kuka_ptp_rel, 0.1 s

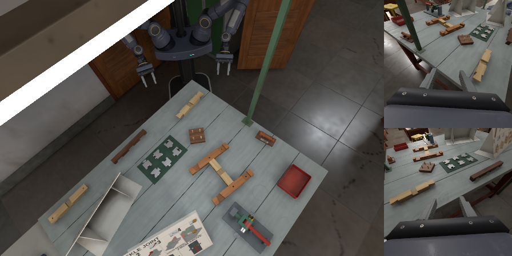R joints 66 31 61 128 30 -19 99, 507 -249 180, 79 21 -57, 26 -97 0, 56. L joints 67 33 63 128 34 -21 95, 506 244 181, 79 -21 -57, -25 -97 0, 56. Torso joints 573. Base. Camera 1439 22 1251, -46 -2 -89, 11 99 -8

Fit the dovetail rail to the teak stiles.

R: PTP_REL {A1 -0.09, A2 -0.01, A3 -0.04, A4 0.00, A5 0.05, A6 -0.04, A7 -0.01}
L: PTP_REL {A1 0.03, A2 0.03, A3 -0.01, A4 -0.03, A5 -0.02, A6 0.05, A7 -0.02}
SET_base({forward -0.6, left -4.5, turn_left 0.01})
